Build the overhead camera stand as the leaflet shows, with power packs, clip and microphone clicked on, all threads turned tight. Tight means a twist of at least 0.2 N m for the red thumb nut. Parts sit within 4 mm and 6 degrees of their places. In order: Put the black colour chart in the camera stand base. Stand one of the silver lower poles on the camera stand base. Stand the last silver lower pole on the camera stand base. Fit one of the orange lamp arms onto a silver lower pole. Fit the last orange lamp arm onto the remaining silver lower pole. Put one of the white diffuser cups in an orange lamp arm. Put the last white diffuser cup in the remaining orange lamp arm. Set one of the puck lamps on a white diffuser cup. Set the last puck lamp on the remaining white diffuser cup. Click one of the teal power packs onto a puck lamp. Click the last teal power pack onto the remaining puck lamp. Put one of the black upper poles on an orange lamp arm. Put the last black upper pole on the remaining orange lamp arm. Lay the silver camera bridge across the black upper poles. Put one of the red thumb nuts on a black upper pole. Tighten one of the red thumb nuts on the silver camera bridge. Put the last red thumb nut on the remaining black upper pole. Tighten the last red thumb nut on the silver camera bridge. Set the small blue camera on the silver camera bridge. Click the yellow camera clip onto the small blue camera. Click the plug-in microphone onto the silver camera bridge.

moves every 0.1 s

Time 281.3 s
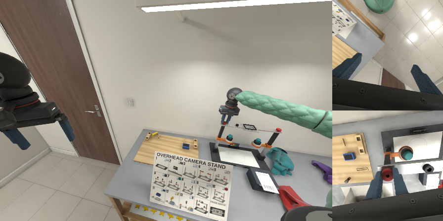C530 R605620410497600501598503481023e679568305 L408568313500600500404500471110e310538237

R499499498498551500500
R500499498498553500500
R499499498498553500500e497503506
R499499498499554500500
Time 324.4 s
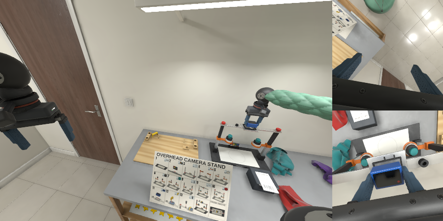C530 R646617401500600500402500522059e687550281 L407568313500600500404500471110e309539237

R497500498500501500500
R497500498
R498499498
R499499498
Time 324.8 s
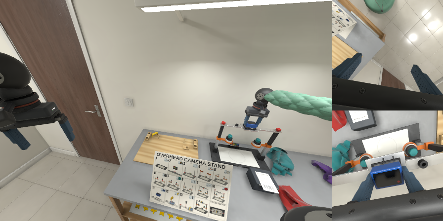C530 R645618401500600500403500523059e687550282 L407568313500600500404500471110e309539237

R499500498
hold
R499500498
R499500498
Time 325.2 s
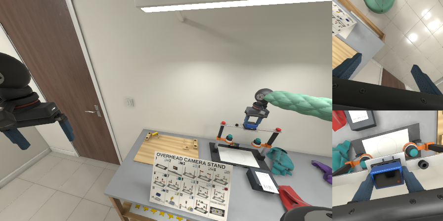C530 R645619401500600500403500523059e687550282 L407568313500600500404500471110e309539237

R499501499
R500501499
R499498499
hold
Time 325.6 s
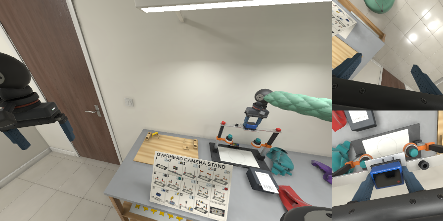C530 R645619401500600500403500523059e687550282 L407568313500600500404500471110e310539237

hold
R500498498
hold
hold
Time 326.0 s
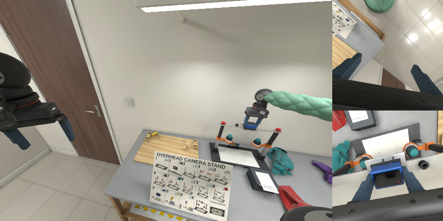C530 R645619401500600500403500523059e687550282 L407568313500600500404500471110e309539237

hold
hold
R500497499500499500500
hold
hold
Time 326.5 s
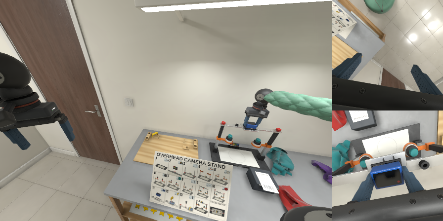C530 R645619401500600500402500522059e687550282 L407568313500600500404500471110e309539237

R499499498
hold
R499500498
R499501498
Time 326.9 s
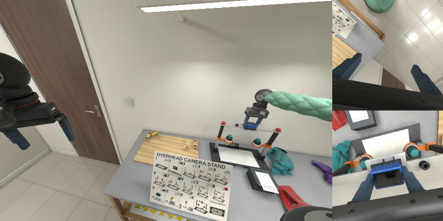C530 R645620401500600500402500522059e687550282 L407568313500600500404500471110e309539237

R499501499
R499500499
R499500499
R499499498
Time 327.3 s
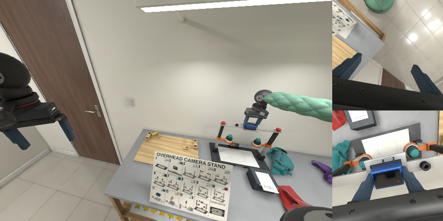C530 R645621401500600500402500522059e687550282 L407568313500600500404500471110e309539237

hold
hold
R500499498500500500515
hold
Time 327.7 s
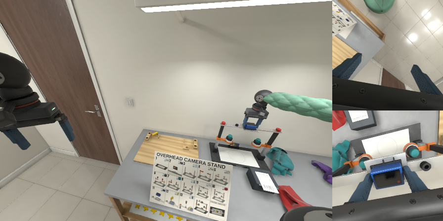C530 R645621401500600500402500522074e687550282 L407568313500600500404500471110e309539237

hold
R499498499
hold
R499493498
R499487498
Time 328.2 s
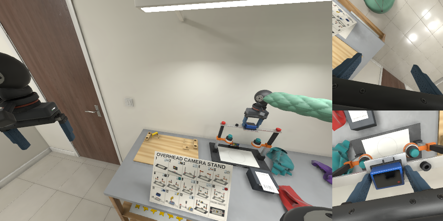C530 R645621401500600500402500522074e687550282 L407568313500600500404500471110e309539237

R498477499
R497468499500500500494
R493466500
R487469502500499500500
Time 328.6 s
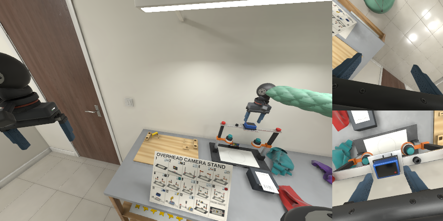C530 R644609401500600500402500522068e687549282 L407568313500600500404500471110e309539237

R480478505
R474482508500498500500
R466489510500497500500
R460495512500496500500
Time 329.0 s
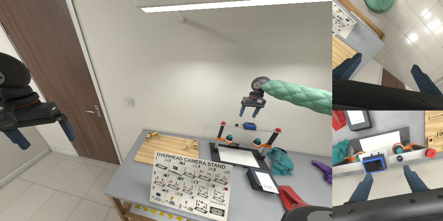C530 R633602405500600500402500519068e685555289 L407568313500600500404500471110e309539237

R455502514500495500500
R450507515500494500500
R448511515500493500500
R448513515500493500500
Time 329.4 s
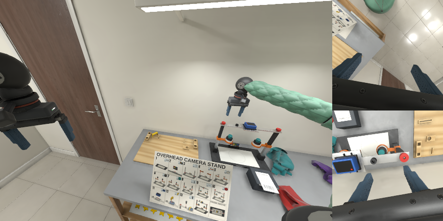C530 R614605412500600499401500511068e679566304 L407568313500600500404500471110e310539237

R447516516500492500500e474529544
R447517515501492500500
R447516516501492500500
R447517516500493500500
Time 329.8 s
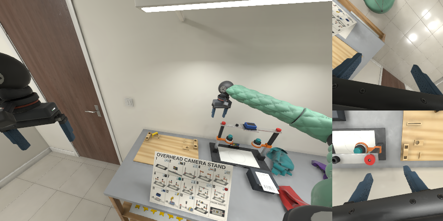C530 R592613419500600500400500499068e669577320 L408569312500600500404500471110e310539237

R448516516500493500500
R448517515500492500500
R447517516501492500500
R446517516501492500500
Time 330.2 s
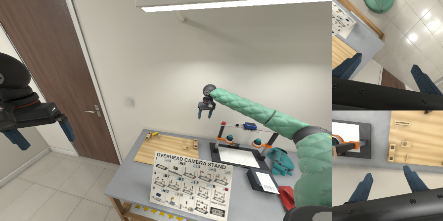C530 R570621426500600499401500488068e656587334 L408568312500600500404500471110e310538237

R447516516501493500500e458519536
R448516516500493500500
R449516516500492500500
R448517516501492500500
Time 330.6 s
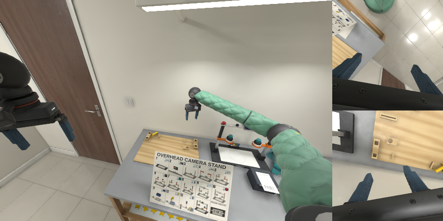C530 R548629433500600499403500477068e639594348 L408568312500600500404500471110e310538236

R449516515501493500500
R448517515501493500500
R449516516501492501500
R449516516501492501500e449509525
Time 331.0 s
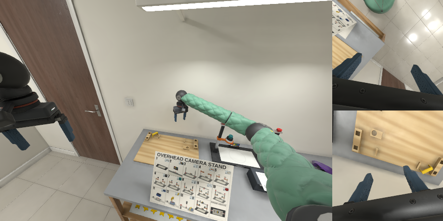C530 R527636441500600499406500466068e621600358 L408568312500600500404500471110e311538236

R449516516500493500500e447507523
R450517516501493500500e445507522
R451518515501492500500
R453519515501492500500
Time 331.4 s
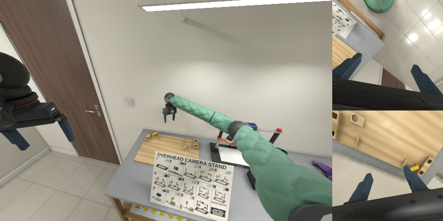C530 R505644448500600499410500456068e602602366 L408568312500600500404500471110e311538236

R455521514500493500500
R460523513501494501500
R464526511501494501500
R470527509501495500500
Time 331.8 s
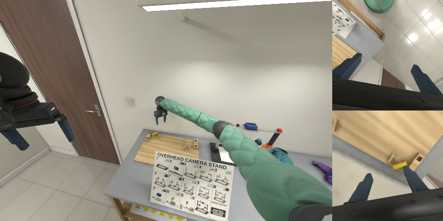C530 R489653453500600499414500448068e584606370 L408568312500600500404500471110e311538236

R473530509501495500500
R477533508501496500500
R481536506500497501500e462509500
R487537504500497501500e467509499
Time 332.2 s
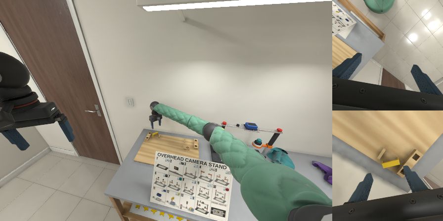C530 R477669457500600499418500442068e570609370 L408568312500600500404500471110e311538236

R492535503501498500500
R496530500
R499521500
R500513500
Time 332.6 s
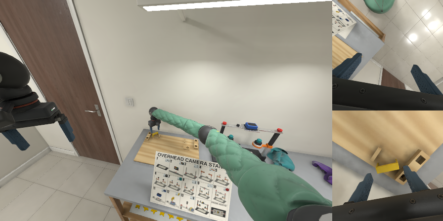C530 R474682458501600500419500441068e565614369 L409568311500600500404500471110e312538236

R500506499
hold
hold
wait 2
R502499499
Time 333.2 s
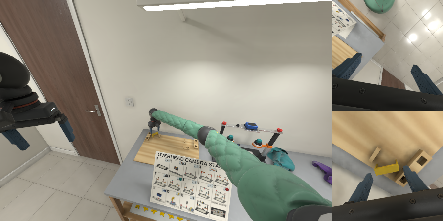C530 R474684458500600500419500441068e564614369 L409568312500600500404500471110e312538236

R504499499
hold
hold
hold
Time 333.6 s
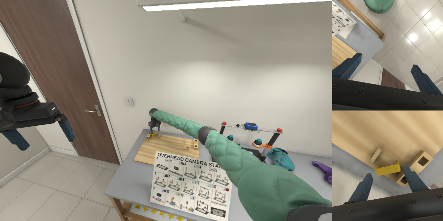C530 R474684458500600500419500441068e564615368 L409568312500600500404500471110e311538236

R501504499
R501510499
R500516499
R501517500
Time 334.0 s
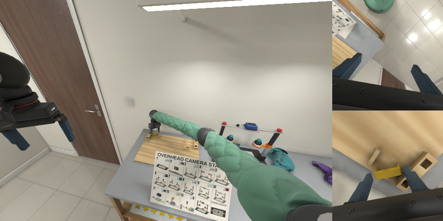C530 R474690458500600500419500441068e563616368 L409568312500600500404500471110e311538236

R501514500500500501500
R501509499
R501504498
R501502498
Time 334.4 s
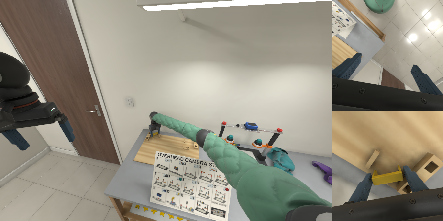C530 R474694458500600500419500441068e562618367 L409568311500600500404500471110e312538236

hold
R501499499
R501498499500500500460
R501498499500500500460
R501498499500500500460
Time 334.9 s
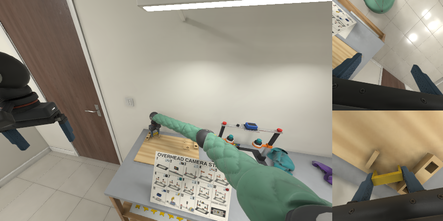C530 R474694458500600500419500441058e561618367 L409568312500600500404500471110e312538236

R501498499500500500460
R501498499500500500490
R502498499500500500490
R502499499500500500490
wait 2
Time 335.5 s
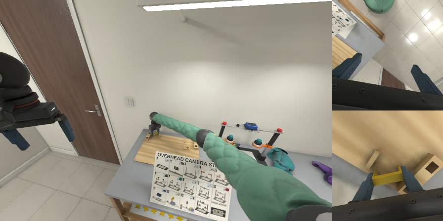C530 R474694459500600500419500441058e561618367 L409568312500600500404500471110e312538236

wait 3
R501492499
R501484499
R503472499e498487505
R506463497500499500500
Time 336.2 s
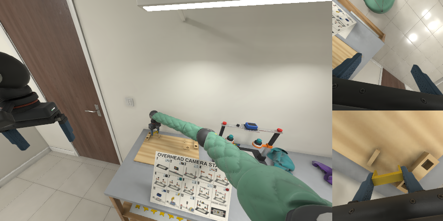C530 R474688458500600500419500441058e563616368 L409568312500600500404500471110e312538236

R510457497
R513458495499498501500
R520457494500497500500
R525456491500496500500
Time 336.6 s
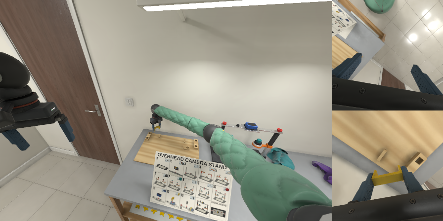C530 R480671457500600500421500438058e574610370 L409568311500600500404500471110e312538236

R530459490499496500500e526485502
R534462489499495500500
R537467487499495500500
R539471486500495500500
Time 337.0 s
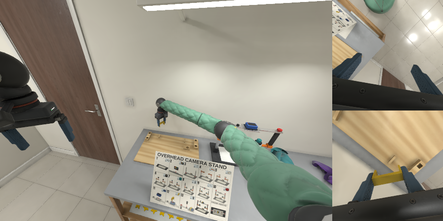C530 R492655452500600500426500433058e589605369 L408568312500600500404500471110e311538236

R543474485500494500500
R546475484499494500500
R549477483499494500500
R550478483499494500500e538488488
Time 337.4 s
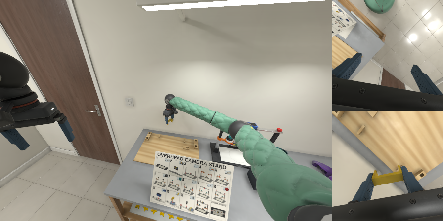C530 R511645446500600500432500427058e608601364 L408568312500600500404500471110e311538236

R551479483499494500500
R552478483500494500500
R551480482500494500500
R552478482500494500500
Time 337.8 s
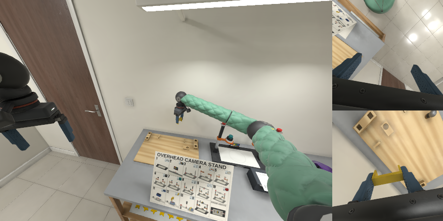C530 R531637439500600501438500421058e627596356 L408568312500600500404500471110e311538236

R551478482499494500500
R551478482499494500500
R550478483499494500500
R549479483500494500500e531483478
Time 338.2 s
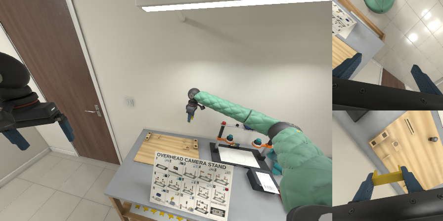C530 R552628432500600500446500416058e644589345 L408568312500600500404500471110e310538236

R550478482500494500500
R549478482500494500500
R550478482500494500500
R548478482500494499500
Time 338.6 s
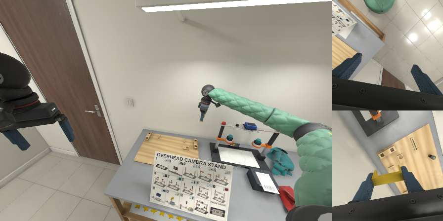C530 R573620425499600500453500412058e659581332 L408568312500600500404500471110e310538236

R550477482499494499500
R548478482499494500500
R549478482500494500500
R548477482500494500500
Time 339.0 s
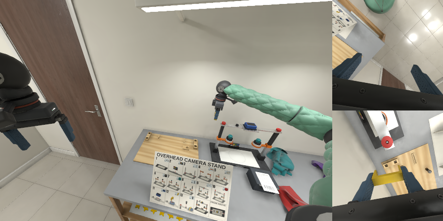C530 R594611418500600500461500408058e671573318 L408568312500600500404500471110e310538237

R549477482500493500500
R549478481500494500500
R550479481500494499500
R548481482500494499500
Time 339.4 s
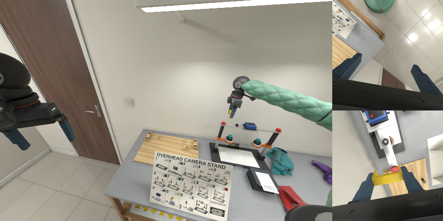C530 R615603411500600500470500405058e680564303 L408568312500600500404500471110e310539237

R547485483500495500500
R544489484500496500500
R538495485500497500500
R533501487
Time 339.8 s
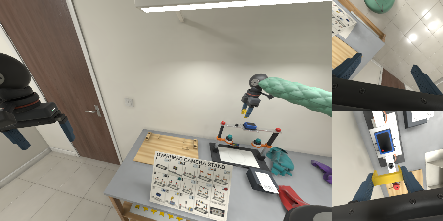C530 R633599405500600500476500403058e685555290 L407568313500600500404500471110e309539237

R526507490500499499500
R521512492500499499500
R514519494e502502496
R508524495
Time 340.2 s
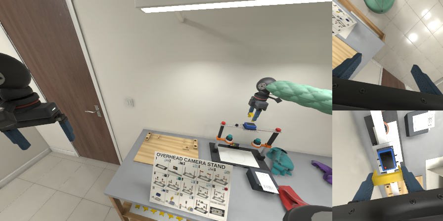C530 R643605402500600500478500403058e687552283 L407569313500600500404500471110e309539237

R503525497
R501523497
R499517498
R499509498
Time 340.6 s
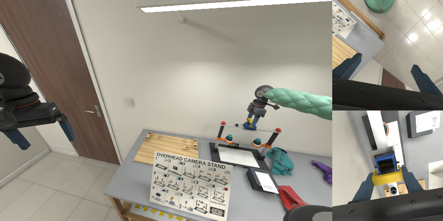C530 R644615402500600500478500403058e687552282 L407568313500600500404500471110e309539237

R499503498
hold
hold
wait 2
R498498499
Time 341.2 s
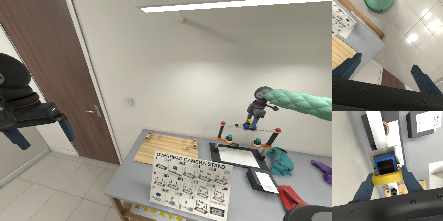C530 R644616402500600500478500403058e687552283 L407568313500600500404500471110e309539237

R497498498
hold
hold
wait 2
R499499499
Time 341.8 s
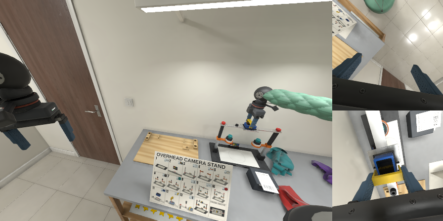C530 R643616402500600500478500403058e687552283 L407568313500600500404500471110e309539237

R499500499501499501500
R499501499
hold
R499500499
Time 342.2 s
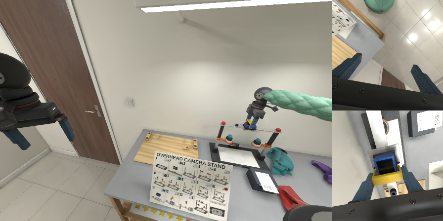C530 R643617402499600501478500402058e687552282 L407568313500600500404500471110e309539237

R499500499
R499500498
R500500498
R500500498
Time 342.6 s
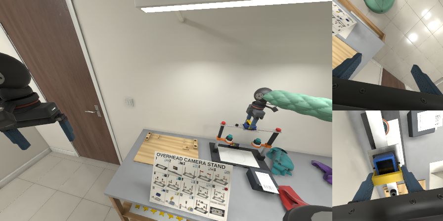C530 R643618402500600501478500402058e687552282 L407568313500600500404500471110e309539237

R499501499
R499502499
R499502498
R499501498
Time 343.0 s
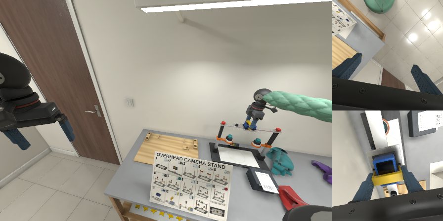C530 R643619402500600501478501402058e687552283 L407568313500600500404500471110e309539237

hold
hold
hold
R499501499
R499503499
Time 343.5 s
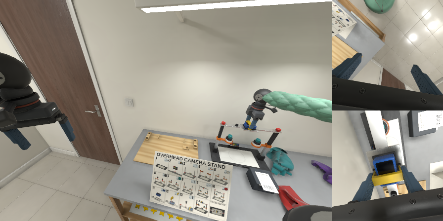C530 R643619402500600501478501402058e687552283 L407568313500600500404500471110e310539237

R499505498
R499507498
R499508498
hold
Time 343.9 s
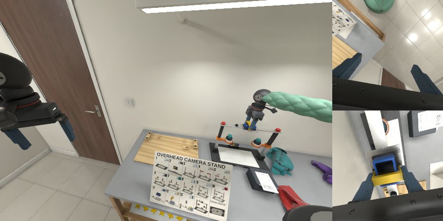C530 R644620402500600500478500402058e687552284 L408569313500600500404500471110e310539238

hold
R499504499
R499502499
R499500499
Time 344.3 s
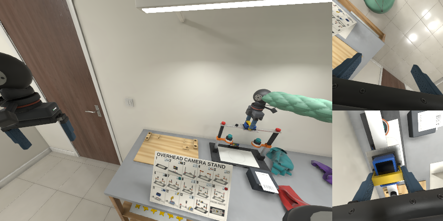C530 R644620402500600500478500402058e687552284 L408569313500600500404500471110e310539238

R499498499500500500515
hold
R499498498501500500500
hold
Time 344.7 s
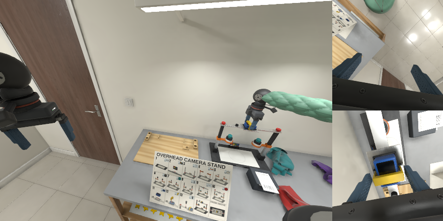C530 R643620402500600500478500402073e687552283 L407568313500600500404500471110e309539237

R499496497
R499491498
R499484499
R498476499
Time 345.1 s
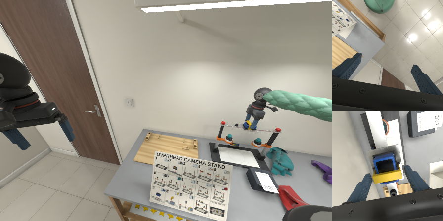C530 R643617402500600500478500402073e687552283 L407568313500600500404500471110e309539237

R495471498500500500475
R488473497500501500500
R479480495500502500500
R470487494500504500500
